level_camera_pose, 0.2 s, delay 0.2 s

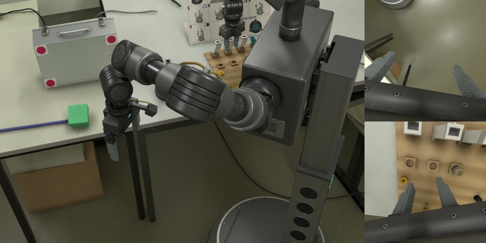R 176 1372 1808, 0 100 0, 80 0 60, 42. L -186 1011 922, 0 100 0, -42 0 -91, 110. Base. Camera 1494, -2 71 70, 100 3 0
R544843702500600500580500560042 L453753480500600500458500409110 B500500500

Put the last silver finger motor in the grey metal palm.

R563849710500600500573500568042
